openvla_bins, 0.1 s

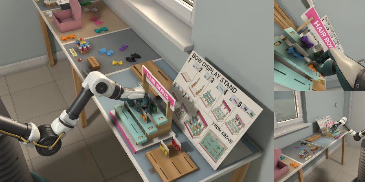R 25 78 1207, 39 81 45, 86 -49 14, 0, tips 15 39 124, 24 51 125, 6 53 125, -10 43 56, -22 42 51. Base. Camera 1735, 0 -77 -64

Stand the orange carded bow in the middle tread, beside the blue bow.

128 128 128 128 128 128 13 128 126 128 128 130 128 128 130 128 128 128 128 128 128 128 128 128 128
